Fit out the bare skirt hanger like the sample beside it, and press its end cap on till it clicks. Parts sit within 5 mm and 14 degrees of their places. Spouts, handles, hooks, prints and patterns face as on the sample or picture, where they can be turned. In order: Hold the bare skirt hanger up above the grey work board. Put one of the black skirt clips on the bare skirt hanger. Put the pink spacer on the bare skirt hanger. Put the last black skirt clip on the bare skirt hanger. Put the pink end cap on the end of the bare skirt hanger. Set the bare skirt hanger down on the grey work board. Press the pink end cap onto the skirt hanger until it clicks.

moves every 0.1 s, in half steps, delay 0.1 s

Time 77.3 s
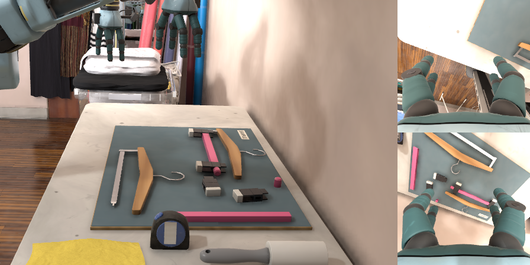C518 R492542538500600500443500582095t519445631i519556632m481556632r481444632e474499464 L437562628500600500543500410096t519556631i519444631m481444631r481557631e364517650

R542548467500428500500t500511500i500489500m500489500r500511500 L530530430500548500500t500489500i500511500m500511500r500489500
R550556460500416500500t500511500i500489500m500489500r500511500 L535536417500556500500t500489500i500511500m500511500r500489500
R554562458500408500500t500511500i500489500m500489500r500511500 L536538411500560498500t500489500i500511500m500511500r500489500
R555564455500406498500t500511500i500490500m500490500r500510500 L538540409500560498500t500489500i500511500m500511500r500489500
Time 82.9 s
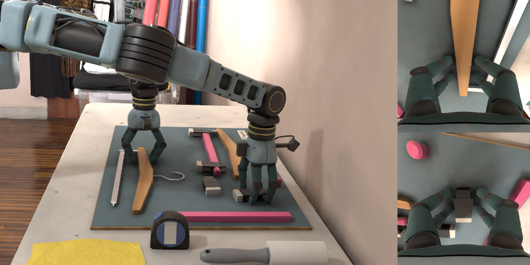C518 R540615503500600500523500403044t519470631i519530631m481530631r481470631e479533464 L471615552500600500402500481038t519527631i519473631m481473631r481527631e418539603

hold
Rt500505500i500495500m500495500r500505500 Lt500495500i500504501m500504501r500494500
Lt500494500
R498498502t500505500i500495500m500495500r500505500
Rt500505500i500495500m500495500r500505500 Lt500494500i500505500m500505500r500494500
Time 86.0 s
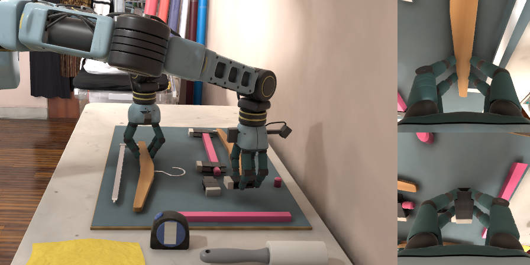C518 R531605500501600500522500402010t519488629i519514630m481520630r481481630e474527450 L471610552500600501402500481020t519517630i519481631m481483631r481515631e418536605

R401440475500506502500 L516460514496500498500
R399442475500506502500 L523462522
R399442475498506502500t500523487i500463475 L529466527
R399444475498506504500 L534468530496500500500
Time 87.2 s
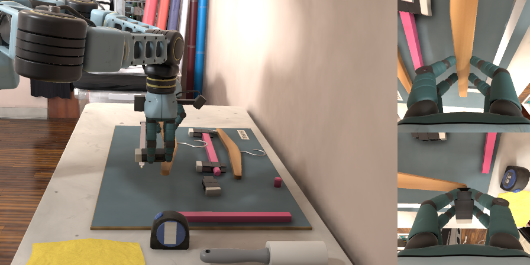C518 R482591488500600500511500401010t519488629i519514630m481520630r481481630e447525420 L484597563500600497402500480020t519517630i519480631m481482631r481515631e419531604

R468538500e494508497
R484526504e500506502 L498498500496500498500
R494514503e504502504
Lt500473486m500540473
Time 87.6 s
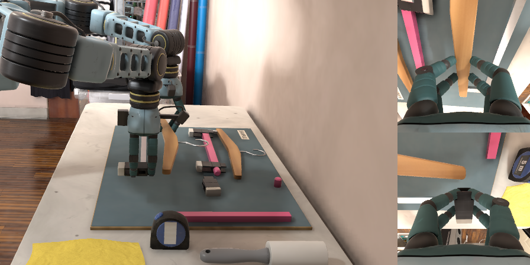C518 R477597487499600499511500401010t519488629i519514630m481520630r481481630e447527420 L485597563501600497402500480020t519517630i519480631m481482631r481515631e419532604

L496498500498500500500
hold
hold
hold
R498498502
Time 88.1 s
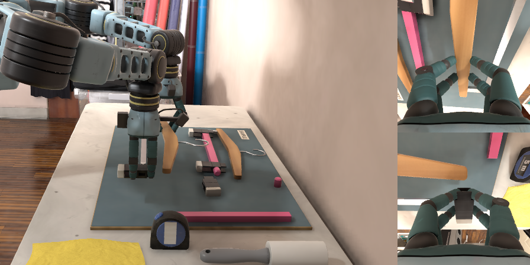C518 R477598487499600500511500401010t519488629i519514630m481520630r481481630e447527420 L485597563500600497402500480020t519517630i519481631m481483631r481516631e419532604

R498496504498502500500
R501494508
R501494510
R501496512
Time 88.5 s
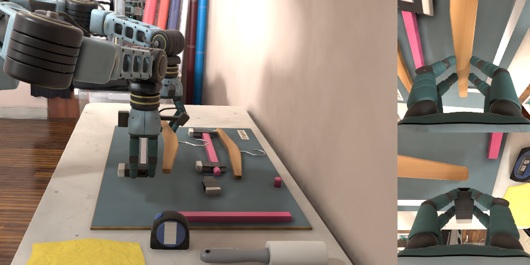C518 R477597488498600499510499400010t519488629i519514630m481520630r481481630e448526420 L485597563501600497402500480020t519517630i519481631m481483631r481516631e419532604

R499496512t500522489m500460476
R497498512
R495498513
R496498515
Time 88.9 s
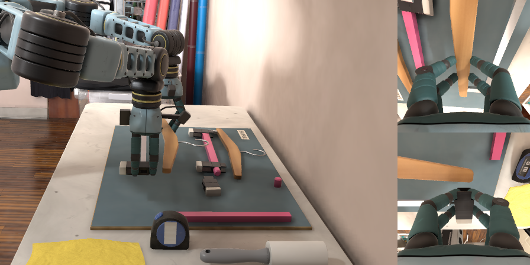C518 R477597490498600499510499400010t519488629i519514630m481520630r481481630e450526422 L485597563501600497402500480020t519517630i519481631m481483631r481516631e419532604

R496498515
R496498515
R496498515
R498498514
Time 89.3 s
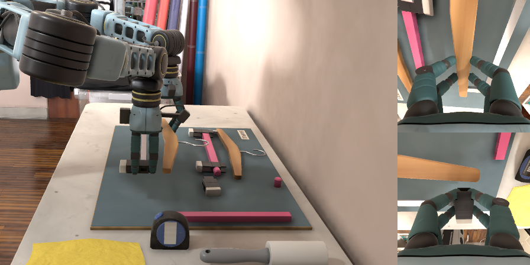C518 R477597493498600499510499401010t519488629i519514630m481520630r481481630e453526423 L485597563501600497402500480020t519517630i519481631m481483631r481516631e419532604

R498500514
R498500514 Lt500473487i500541473r500461473
R496498515
R496498515
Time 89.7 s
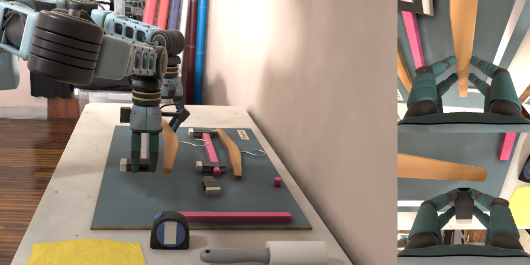C518 R477597495498600499510499401010t519488629i519514630m481520630r481481630e455526425 L485597563501600497402500480020t519517630i519481631m481483631r481516631e419532604

R496498515
R498498514
R498498514
R497498512
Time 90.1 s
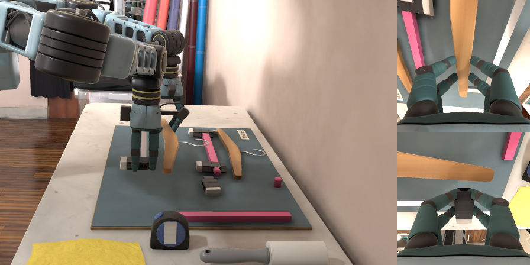C518 R477597498498600499510499400010t519488629i519514630m481520630r481481630e457526427 L485597563501600497402500480020t519517630i519480631m481483631r481516631e419532604

R496498515
R496498515
R496498515
R495500513
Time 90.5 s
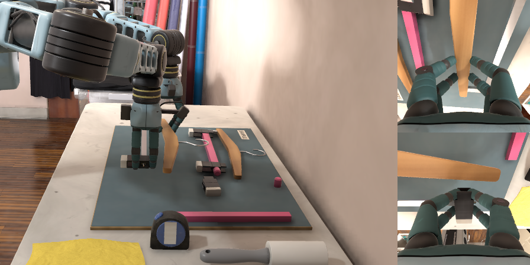C518 R477597500498600499510499400010t519488629i519514630m481520630r481481630e459526428 L485597563500600496402500480020t519517630i519481631m481483631r481516631e419532604

R497500510
hold
hold
Rr500538476
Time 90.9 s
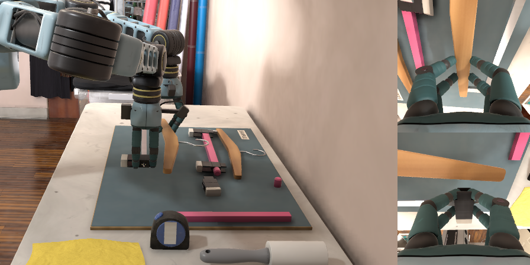C518 R477598501498600499510499401010t519488629i519514630m481520630r481481630e460526429 L485597563501600497402500480020t519517630i519480631m481483631r481516631e419532604

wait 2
Rt500511496i500479490m500478491r500521491
Rt500499500i500499500m500499500r500499500
Rt500498500i500502500m500502500r500498500
Rt500496500i500504500m500504500r500496500
Rt500489500i500512500m500509500r500491500
Rt500486501i500513500m500510500r500489501
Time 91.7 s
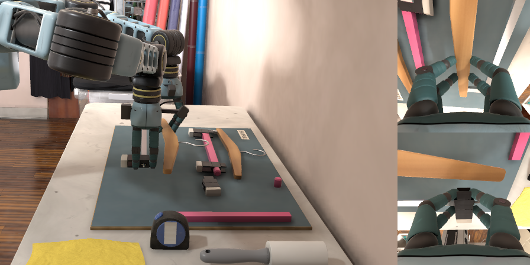C518 R477597501498600499510499401021t519482630i519519630m481525631r481476630e460526429 L485597563501600497402500480021t519517630i519481631m481483631r481516631e419532604

Rm500508500r500492501
R496498500t500495501i500505500m500501500r500499501
R496494500i500501500m500498500r500502500
R496486500
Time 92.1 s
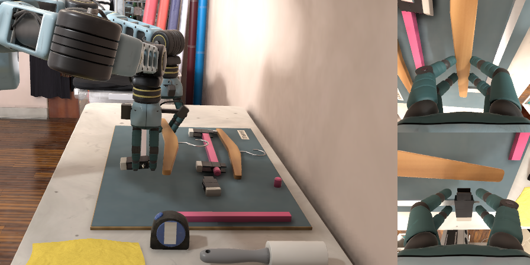C518 R476597501498600499510499401042t519471631i519529631m481530631r481470631e460526429 L485597563501600497402500480021t519517630i519481631m481483631r481516631e419532604

R506474497
R517462492
R542456481
R571460470
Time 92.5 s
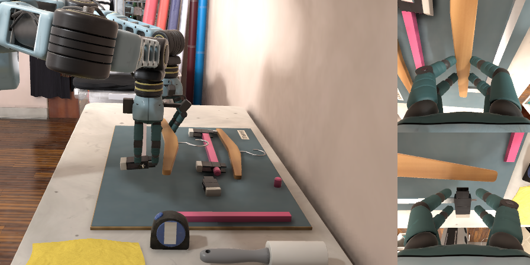C518 R479592500498600499510499400041t519471631i519529631m481529631r481471631e459525428 L485597563501600497402500480021t519517630i519481631m481483631r481516631e419532604

R602474458500500498500
R623492450
R636510444
R640524442e529496525 Lt500474488
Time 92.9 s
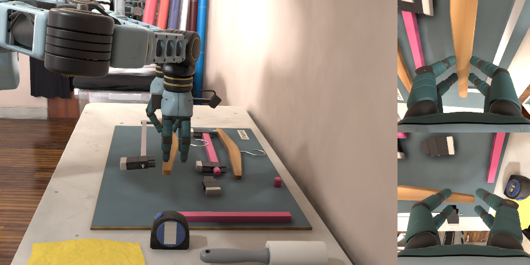C518 R499590492498600499510499400041t519471631i519529631m481529631r481471631e459524429 L485597563501600497402500480021t519517630i519481631m481483631r481516631e419532604

R642532439500500496500e536496534
R640538440e541498544
R631538445e544504549
R613538451500502496500e542506554
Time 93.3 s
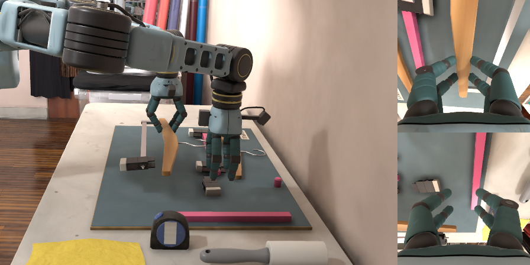C518 R523596482498600500510500400041t519471631i519529631m481529631r481471631e466524436 L485597563501600497402500480021t519518631i519481631m481483631r481516631e419531604

R586532464
R556524475
R529516487499500494500
R509508495
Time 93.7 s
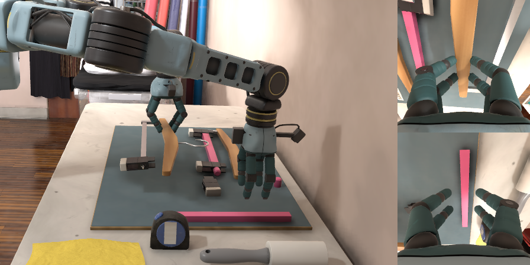C518 R536601477499600500509500400041t519471631i519529631m481529631r481471631e470525442 L485597563501600497402500480021t519518631i519481631m481483631r481516631e419531605

hold
hold
hold
R498508500500500500500t500504500i500496500m500496500r500504500
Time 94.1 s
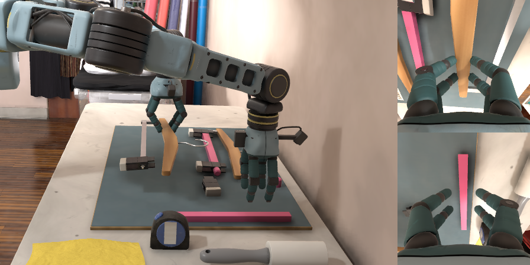C518 R536601477500600500509500400041t519471631i519529631m481529631r481471631e470525442 L485597563501600497402500480021t519518631i519481631m481483631r481516631e419531604

R498518500t500504499i500495499m500495499r500505499
R496534500t500503500i500497500m500497500r500503500
R496546502t500504499i500494499m500494499r500506499
R496554502t500499501i500501501m500500501r500500501
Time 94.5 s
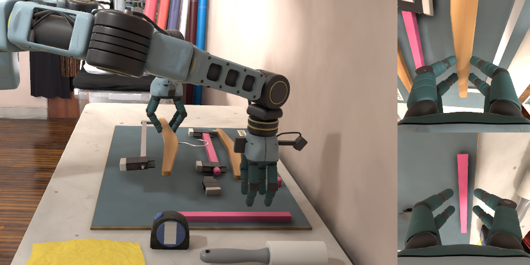C518 R536607477500600500509500400033t519475631i519524630m481525631r481475630e471527443 L485597563501600497402500480021t519518631i519481631m481483631r481516631e419531604

R498550502t500504499i500494499m500494499r500506499
R498540500t500499501i500502501m500502501r500498501
R498526500t500499500
R496512500
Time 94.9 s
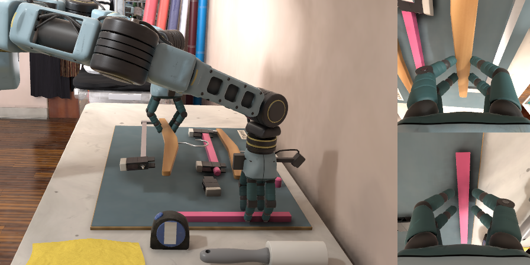C518 R536614477500600500509500400031t519476631i519523631m481524631r481476631e472530446 L485597563501600497402500480021t519518631i519481631m481483631r481516631e419531604

hold
hold
hold
R498498500t500504500i500495500m500494500r500506500
hold
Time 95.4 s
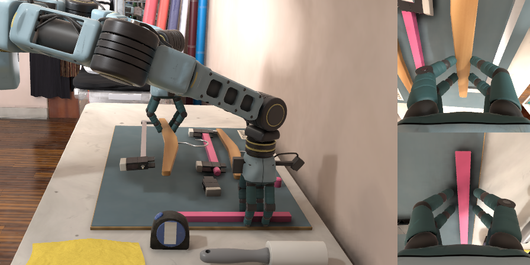C518 R536615477500600500509500400034t519475631i519525631m481525631r481475631e472530446 L485597563501600497402500480021t519518631i519481631m481483631r481516631e419531604

Rt500504500i500495500m500494500
Rt500504500i500495500m500494500r500506500
Rt500504500i500495500m500494500r500506500
Rt500504500i500495500m500494500r500506500
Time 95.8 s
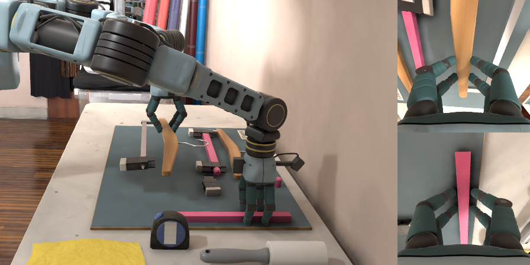C518 R536615477500600500509500400022t519480631i519519631m481518631r481482631e472530446 L485597563501600497402500480021t519518631i519481631m481483631r481516631e419531604

Rt500504500i500495500m500499499r500501499
Rt500502500i500499500r500501499
Rt500504498i500493497m500490496r500510496
Rt500508497i500486494m500483494r500517494
Rt500512495i500480491m500478491r500522491
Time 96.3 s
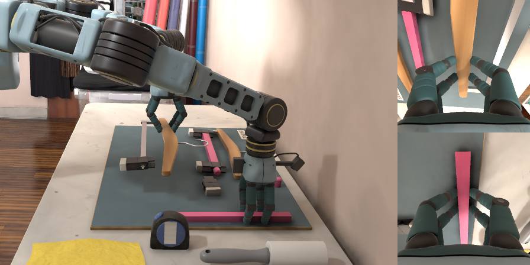C518 R536615477500600500509500400015t519484630i519515631m481515631r481484631e472530446 L485597563501600497402500480021t519518631i519481631m481483631r481516631e419531604

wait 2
R496490500
R492480501500496500500
R482464498500486500500
R468450498500474500500
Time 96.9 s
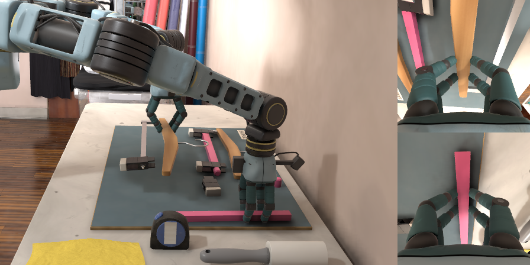C518 R536614477500600500510500401014t519484630i519515631m481515631r481484631e471529444 L485597563501600497402500480021t519518631i519481631m481483631r481516631e419531604

R445432494500454500500
R424422491500438500500
R406416489500422502500
R396416488498412502500
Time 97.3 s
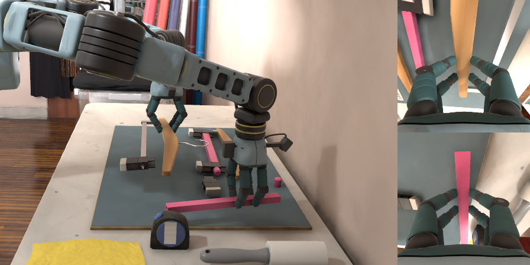C518 R527603476501600500537500407014t519484630i519515631m481515631r481484631e463525433 L485597563500600497402500480021t519518631i519481631m481483631r481516631e419532604

R390424487498406502500
R384434485498406502500
R377452484500406502500
R373466484500406502500e410514450
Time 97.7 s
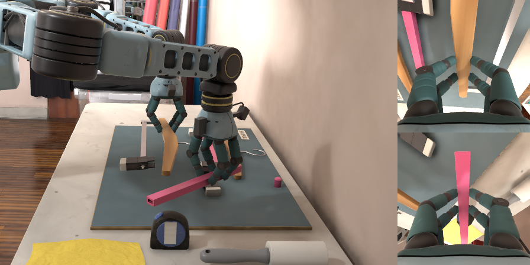C518 R508590473502600500579498439014t519484630i519515631m481515631r481484631e449525421 L485597563500600497402500480021t519518631i519481631m481483631r481516631e419532604

R371484485498408502500e410518456
R378498488498414502500e413518464
R395514494498428504500e429514474
R418528501500444504500
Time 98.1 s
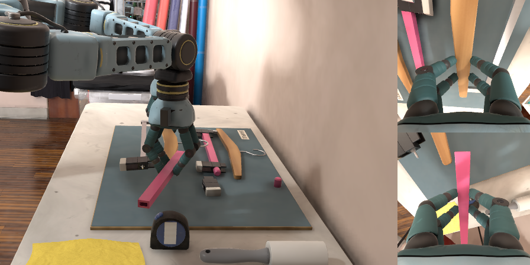C518 R488588470502600500599498488014t519484630i519515631m481515631r481484631e433528414 L484597563500600497402500480021t519518631i519481631m481483631r481516631e419532604

R446538506500466504500
R469542510500482502500
R485536510
R493526509
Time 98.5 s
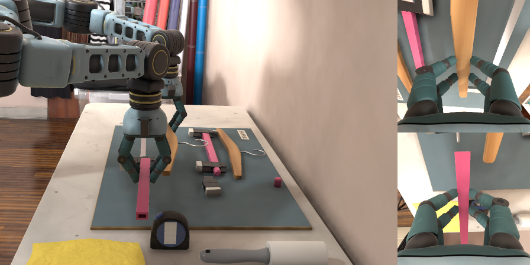C518 R479594471501600500600499508014t519484630i519515631m481515631r481484631e431528413 L485597563501600497402500480021t519518631i519481631m481483631r481516631e419532604

R496514504
hold
R496500500
hold
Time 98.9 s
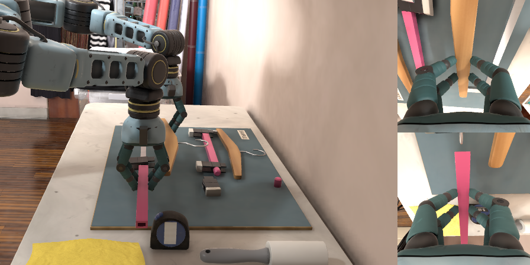C518 R479597472501600500600499508014t519484630i519515631m481515631r481484631e431528413 L485597563501600497402500480021t519518631i519481631m481483631r481516631e419532604

hold
R496498502
R496500504
R497502506
R495502509500500498500
R495502511
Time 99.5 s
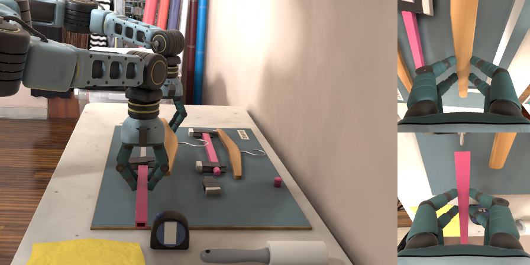C518 R479597473501600500600499508014t519484630i519515631m481515631r481484631e432528413 L485597563501600497402500480021t519518631i519481631m481483631r481516631e419532604

R495502513
R495500513
R496498515
R496498515
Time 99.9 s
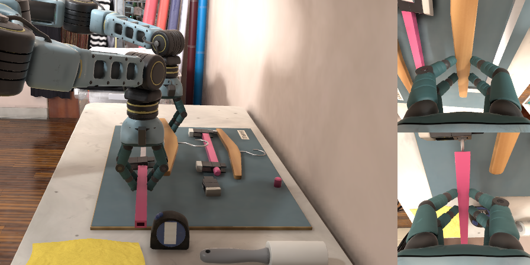C518 R478598475501600500600499508014t519484630i519515631m481515631r481484631e434528414 L485597563501600497402500480021t519518631i519481631m481483631r481516631e419532604

R496498515
R496498515
R496498515
R498498514
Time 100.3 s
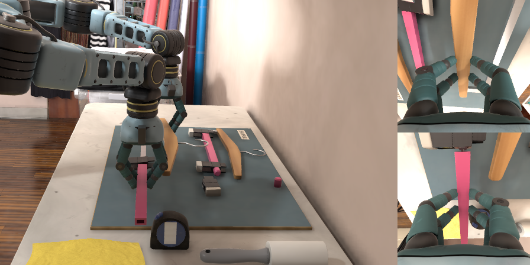C518 R478598477501600500600499508014t519484630i519515631m481515631r481484631e436528415 L485597563501600497402500480021t519518631i519481631m481483631r481516631e419532604

R497498512
R497498508
hold
hold
